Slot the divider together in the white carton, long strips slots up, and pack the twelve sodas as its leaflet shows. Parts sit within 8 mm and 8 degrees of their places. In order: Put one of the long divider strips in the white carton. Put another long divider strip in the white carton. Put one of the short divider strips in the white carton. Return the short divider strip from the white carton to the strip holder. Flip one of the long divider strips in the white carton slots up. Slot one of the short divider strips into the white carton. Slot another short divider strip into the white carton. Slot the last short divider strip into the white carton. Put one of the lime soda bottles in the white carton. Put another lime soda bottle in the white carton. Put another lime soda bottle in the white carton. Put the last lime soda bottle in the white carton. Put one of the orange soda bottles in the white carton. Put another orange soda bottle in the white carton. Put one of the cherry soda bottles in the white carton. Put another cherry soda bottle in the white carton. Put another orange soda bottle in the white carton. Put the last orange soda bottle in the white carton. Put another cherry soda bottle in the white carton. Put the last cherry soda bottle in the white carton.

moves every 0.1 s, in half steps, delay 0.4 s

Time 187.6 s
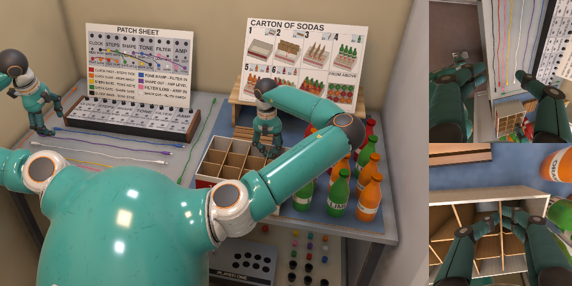C539 R541714499508600495596491473000t500493645i512507646m488507647e576647439 L379671491509596527528471592049t500534645i512468647m488467646e317654446

R449432479509478506500t500483501i500516500m500517500
R441434477509476506500t500477501i500522501m500522500
R441436477509476506500t500476500i500524500m500524500
R445442478509476506500t500483500i500517500
R456456484507482505500
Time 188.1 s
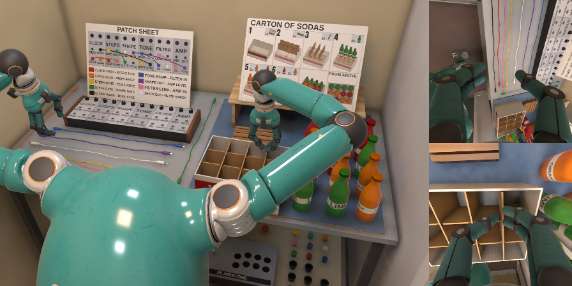C539 R535702497506600499598494481011t500485645i512514646m488514646e575641436 L379671491509596527528471592049t500534645i512468647m488467646e317654446

R471470491504488503500
R487486496
hold
hold
B500500499
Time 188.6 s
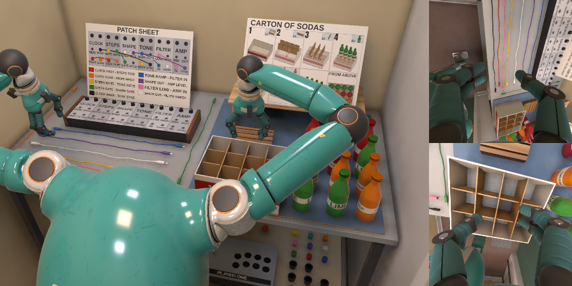C539 R521687491500600508600500501064t500459646i512540647m488540647e574637434 L379671491509596527528471592049t500534645i512468647m488467646e317654446

B503501492
B507501480
B512502465
R502502502 B517503451
B521503441
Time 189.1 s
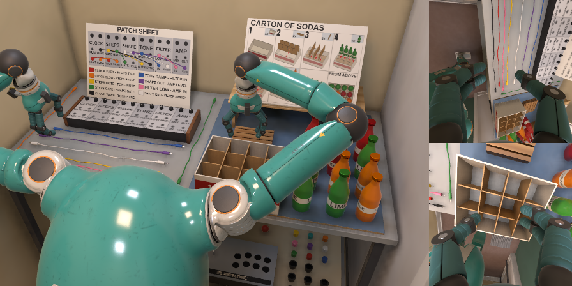C539 R522685490500600508600500501065t500458646i512540646m488541646e574636434 L381671493509596527530471591049t500534645i512468647m488467646e317654448

B524503434
B525504430
B525504429
B524503431
B522503436
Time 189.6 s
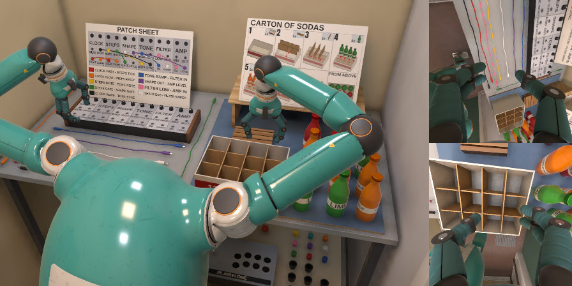C539 R539686484502600508598500482065t500458646i512540646m488541646e580636418 L401671513514596525546471584049t500534645i512468647m488467646e331654481

B519503445
B515503456
B511502469
B506501483
hold
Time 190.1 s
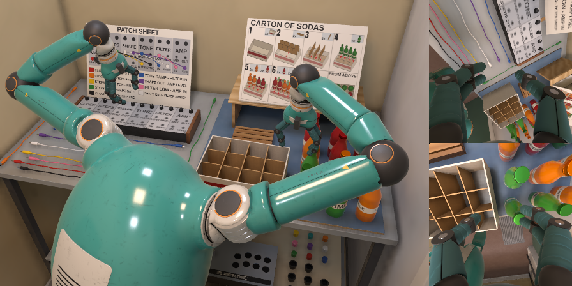C539 R560686471504600508591500458065t500458646i512540646m488541646e583637397 L433672533519596521565472570049t500534645i512468647m488467646e357654520

hold
hold
hold
hold
hold
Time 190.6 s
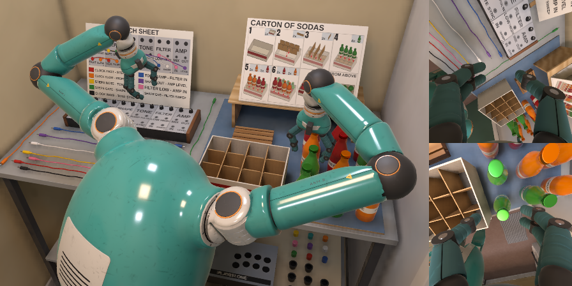C539 R564686467504600507588500453065t500458646i512540646m488541646e583637391 L442671537521596520570471566049t500534645i512468647m488467646e365654528

hold
R497510493t500504500i500497500m500496500
R496520487t500507500i500495500m500495500
R497524483500502500500t500503500i500497500m500497500
R497522485502502500500t500508499i500494500m500494500
R497514491t500499500i500500501m500500501
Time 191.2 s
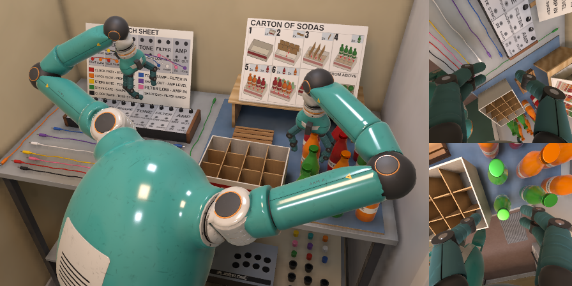C539 R564686467504600507588500453065t500458646i512540646m488541646e583637391 L442671537521596520570471566049t500534645i512468647m488467646e365654528

Ri500501500m500501500
Rm500502500
hold
R500502500t500504500i500495500m500495500
R500516500t500512500i500488500m500488500
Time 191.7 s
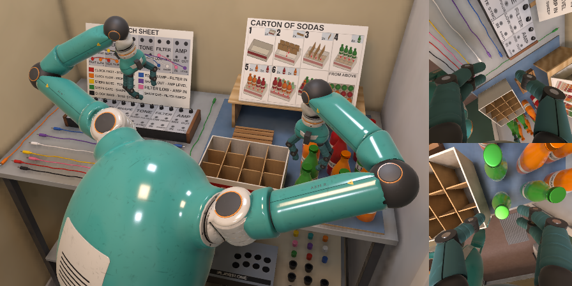C539 R563691464504600508588500452055t500463645i512536647m488536647e584639388 L442671537521596520570471566049t500534645i512468647m488467646e365654528

R502532500498500500500t500512500i500488500m500488500
R502536500t500512500i500488500m500487500
R500534500t500513500i500487500m500487500
R500528500t500512500i500488500m500488500
R500520500t500508497i500494498m500494498
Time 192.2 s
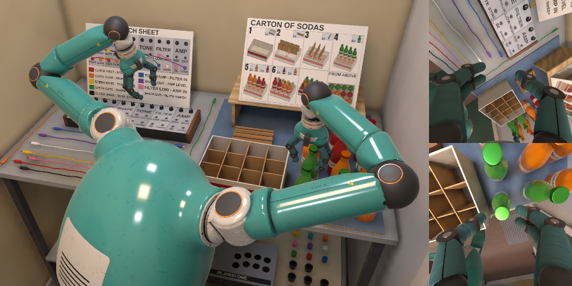C539 R563694464504600507588500452040t500471646i512528647m488528647e584640388 L442671537521596520570471566049t500534645i512468647m488467646e365654528

R500512500t500517492i500486494m500486494
Rt500519490i500485493m500484493
Rt500524488i500482492m500481492
Rt500527486i500479491m500478490
hold
